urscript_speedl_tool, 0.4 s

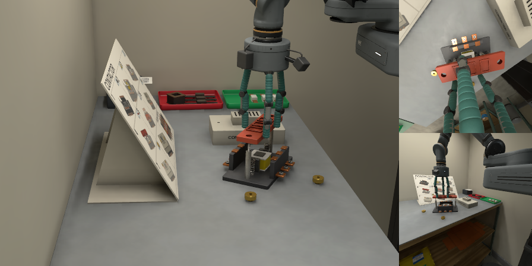R 152 455 1240, 0 100 0, -7 0 100, 71. Base. Camera 1427, 0 36 93, 100 -1 0

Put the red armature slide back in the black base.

speedl(in_tool([-0.003, 0.006, 0.045, 0.00, 0.00, 0.00]), a=5)
rq_move(130)
set_base([0.000, 0.000, 0.000])
